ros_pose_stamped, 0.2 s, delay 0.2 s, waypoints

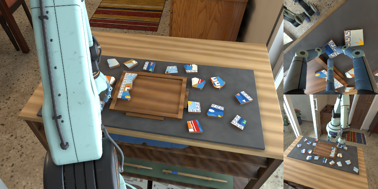R 330 178 37, 0 1 -100, 87 49 0, 35, tips 0 -24 145, 22 12 146, -23 12 146. Base. Camera -160 -170 718, 63 22 -75, 28 -96 -5
pose: {position: {x: 0.3302, y: 0.1785, z: 0.0368}, orientation: {x: -0.503, y: -0.864, z: -0.003, w: 0.001}}
gripper: {position: 0.0346}
thumb: {thumb_x: 0.0000, thumb_y: -0.0243, thumb_z: 0.1453}
index: {index_x: 0.0221, index_y: 0.0122, index_z: 0.1460}
middle: {middle_x: -0.0235, middle_y: 0.0121, middle_z: 0.1457}
base: {forward: 0.0000, left: 0.0000, turn_left: 0.000}

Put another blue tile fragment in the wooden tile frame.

pose: {position: {x: 0.3302, y: 0.1785, z: 0.0398}, orientation: {x: -0.502, y: -0.865, z: 0.000, w: 0.002}}
gripper: {position: 0.0199}
thumb: {thumb_x: 0.0000, thumb_y: -0.0192, thumb_z: 0.1433}
index: {index_x: 0.0122, index_y: 0.0075, index_z: 0.1419}
middle: {middle_x: -0.0136, middle_y: 0.0083, middle_z: 0.1416}
base: {forward: 0.0000, left: 0.0003, turn_left: 0.000}
